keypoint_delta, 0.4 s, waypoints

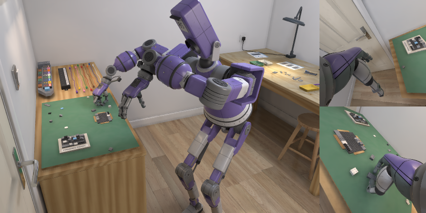R -367 752 1494, 0 100 0, -68 0 -73, 12, tips 18 28 107, 17 66 108, 6 44 74, -10 40 66. L -114 516 979, 0 100 0, 73 0 68, 96, tips 15 12 123, 21 -106 124, 4 -106 125, -13 -107 122. Base. Camera 766, 0 46 89, 100 0 0

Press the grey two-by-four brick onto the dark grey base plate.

R500500500494500494506500507t500505500i501492500m499500501r500500500 B500500500
